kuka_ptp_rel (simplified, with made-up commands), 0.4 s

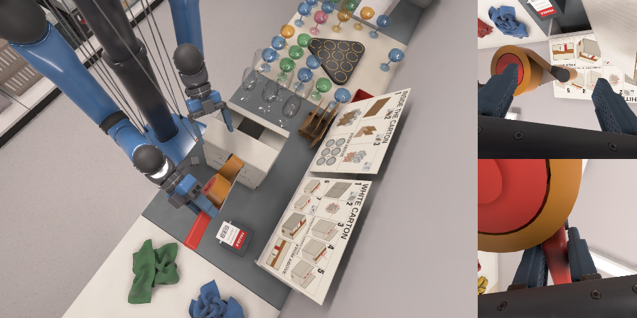R joints -4 12 118 6 -58 58, 666 -158 456, 93 15 -33, 21 51 84, 26. L joints -33 12 138 -14 -106 10, 487 10 459, 69 -17 -70, 25 97 0, 89. Torso joints 821. Base. Camera 728 -170 1105, -19 26 -94, 66 75 7

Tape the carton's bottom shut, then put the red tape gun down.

R: PTP_REL {A1 0.82, A2 1.16, A3 1.77, A4 12.05, A5 4.35, A6 -17.37}
R: GRIP(0.3)
